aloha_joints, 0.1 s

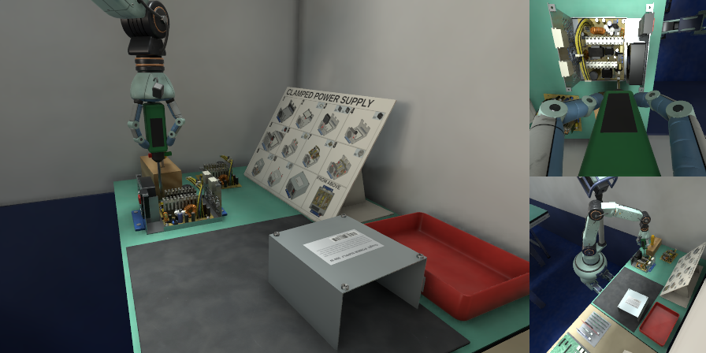R joints -43 7 101 -11 63 -103, 337 284 160, 0 -2 -100, -87 49 -1, 40, tips 0 -28 145, 26 16 146, -22 14 145. Torso joints 93. Base. Camera 247 -522 330, 39 87 -31, 91 -41 1
[-0.755, 0.122, 1.767, -0.192, 1.108, -1.800, 0.28, 0.000, -0.028, 0.145, 0.026, 0.016, 0.146, -0.022, 0.014, 0.145, 0.093, 0.000, 0.000, 0.000]

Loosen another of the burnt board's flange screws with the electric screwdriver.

[-0.754, 0.123, 1.764, -0.188, 1.114, -1.803, 0.18, 0.000, 0.001, 0.131, -0.010, -0.007, 0.123, 0.012, -0.005, 0.122, 0.093, 0.000, 0.000, 0.000]
